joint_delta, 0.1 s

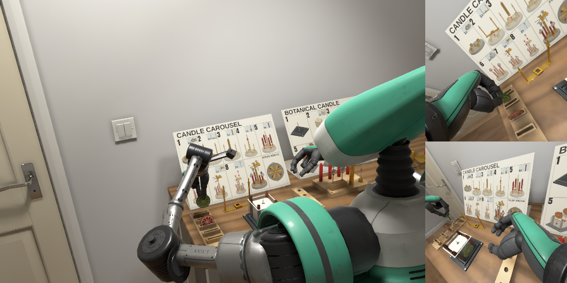R joints 51 40 -26 90 85 -63 28, 597 -131 993, -14 76 -64, 98 18 1, 24, tips 15 27 124, 24 66 126, 7 67 125, -10 40 66, -22 39 60. L joints 73 45 -52 92 51 -78 33, 631 218 974, 1 0 -100, -100 6 -1, 1, tips 15 -39 124, 24 -54 126, 6 -55 125, -10 -40 64, -21 -39 58. Torso joints 226. Base. Camera -393 475 1561, 89 -27 -35, -32 -94 -9

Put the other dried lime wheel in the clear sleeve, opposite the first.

R500500500500500500500501t500500500i500500500m500500500r500500500l501500499 L520494514501559490413499t501493499i500505499m500504500r500500497l501499498 B500500500
